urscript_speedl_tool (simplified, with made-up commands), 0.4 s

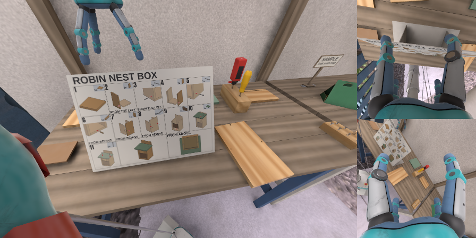R 452 -191 -7, -54 46 71, 82 6 58, 126, tips 0 -73 123, 72 0 123, 0 72 123, -72 0 123. L -152 72 321, 0 100 0, 47 0 88, 126, tips 0 73 122, 70 0 125, 0 -74 122, -74 0 122. Base. Head 35 42. Camera 1244, 0 67 74, 100 0 0

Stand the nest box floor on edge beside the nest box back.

right: speedl(in_tool([0.000, 0.001, 0.000, 0.00, 0.00, 0.00]), a=5)
right: rq_move(0)
right: set_thumb([0.000, 0.000, 0.000])
right: set_index([0.000, 0.000, 0.000])
right: set_middle([0.000, 0.000, 0.000])
right: set_ring([0.000, 0.000, 0.000])
left: speedl(in_tool([0.070, 0.036, -0.043, 0.00, 0.00, -0.70]), a=5)
left: rq_move(0)
left: set_thumb([0.000, 0.000, 0.000])
left: set_index([0.000, 0.000, 0.000])
left: set_middle([0.000, 0.000, 0.000])
left: set_ring([0.000, 0.000, 0.000])
set_base([0.000, 0.000, 0.000])
set_head([0.00, 0.00])
